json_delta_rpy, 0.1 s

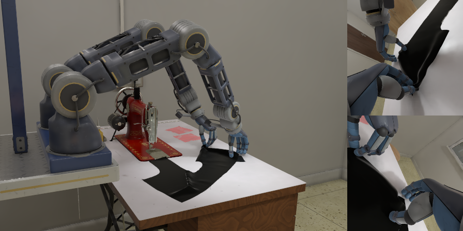R 819 -39 17, 0 0 -100, 91 42 -1, 44, tips 13 11 105, 18 68 105, 4 67 105, -10 68 102. L 765 91 22, 0 0 -100, -54 84 0, 0, tips 14 -33 105, 18 -45 104, 3 -44 104, -10 -44 101. Camera 46 -1087 455, 42 88 -22, 90 -43 1

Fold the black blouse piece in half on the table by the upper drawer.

{"right": {"grip": 0.49, "thumb": {"thumb_x": 0.4, "thumb_y": 6.6, "thumb_z": 0.0}, "index": {"index_x": 0.0, "index_y": -5.1, "index_z": 0.0}, "middle": {"middle_x": 0.0, "middle_y": -4.6, "middle_z": -0.2}, "ring": {"ring_x": 0.0, "ring_y": -5.1, "ring_z": 0.0}}}
